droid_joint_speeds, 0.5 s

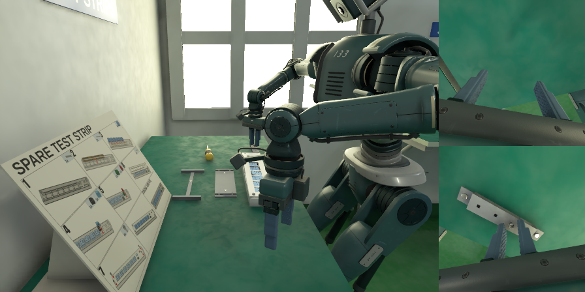R joints 74 86 -100 128 -108 70 0, 300 -353 31, 0 0 -100, 70 -71 0, 20. L joints 96 89 -109 118 -96 78 0, 341 410 86, 0 0 -100, -50 -87 0, 80. Torso joints 387. Base. Camera 453 887 402, 0 -96 -30, -100 0 0

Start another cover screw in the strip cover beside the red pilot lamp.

[0.00, 0.00, 0.00, 0.00, 0.00, 0.00, 0.00, 1.00, 0.00, 0.00, 0.00, 0.00, 0.00, 0.00, 0.00, 0.27, 0.000, 0.000, 0.000, 0.000]
